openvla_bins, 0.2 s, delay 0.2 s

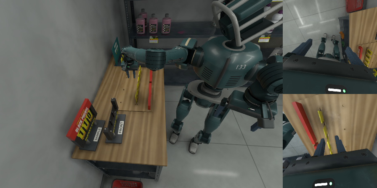R -74 -131 964, 5 65 76, -100 -3 9, 33. L 341 97 477, 5 65 76, -87 -35 36, 110. Base. Camera 863, -5 -65 -76

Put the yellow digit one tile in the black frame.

141 115 160 128 128 128 76 128 128 128 128 128 128 255 128 128 128
